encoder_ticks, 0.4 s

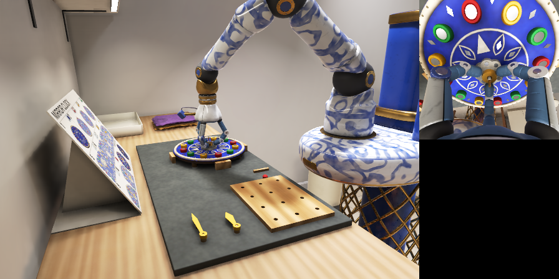R joints -12 48 -55 108 51 52 65, 451 -216 872, 1 -1 -100, -69 -72 0, 30, tips 0 -23 133, 20 11 133, -20 12 132. Torso joints 531. Base. Camera 741 656 1176, -30 -91 -29, -94 33 -4
1909,2590,1418,3281,2624,2637,2788,30,0,-23,133,20,11,133,-20,12,132,531,0,0,2048

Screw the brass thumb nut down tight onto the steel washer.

1995,2521,1549,3280,2500,2571,2285,30,0,-23,132,20,11,133,-20,11,132,531,0,0,2048
